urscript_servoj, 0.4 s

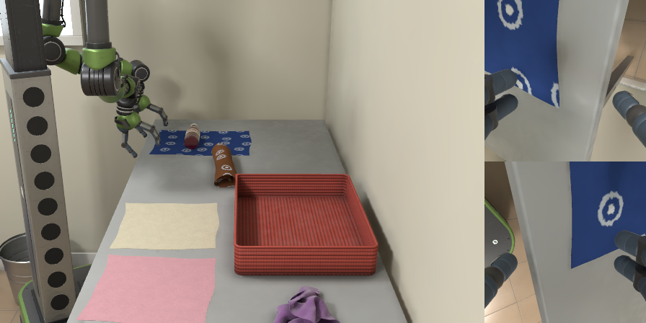R joints -61 -13 92 10 -79 86, 260 -2 819, 44 -23 -87, 77 -39 50, 82, tips 0 -50 145, 12 49 147, -12 49 147. L joints 1 -19 96 -4 -86 -27, 365 201 818, 45 -23 -87, -77 39 -50, 81, tips 0 50 146, 12 -48 146, -12 -48 147. Torso joints 786. Base. Camera -360 -2001 1587, 42 83 -37, 89 -45 0
servoj([-1.0607, -0.2339, 1.6025, 0.1796, -1.3831, 1.4962]) # right
rq_move(89) # right
set_thumb([0.000, -0.050, 0.145]) # right
set_index([0.012, 0.049, 0.147]) # right
set_middle([-0.012, 0.049, 0.147]) # right
servoj([0.0164, -0.3292, 1.6733, -0.0747, -1.5001, -0.4706]) # left
rq_move(92) # left
set_thumb([0.000, 0.050, 0.146]) # left
set_index([0.012, -0.048, 0.146]) # left
set_middle([-0.012, -0.048, 0.147]) # left
set_torso([0.786])
set_base([0.000, 0.000, 0.0000])

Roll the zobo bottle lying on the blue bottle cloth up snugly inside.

servoj([-1.0554, -0.2279, 1.5709, 0.1804, -1.3590, 1.4865]) # right
rq_move(88) # right
servoj([0.0052, -0.3199, 1.6393, -0.0740, -1.4773, -0.4572]) # left
rq_move(91) # left
set_thumb([0.000, 0.049, 0.146]) # left
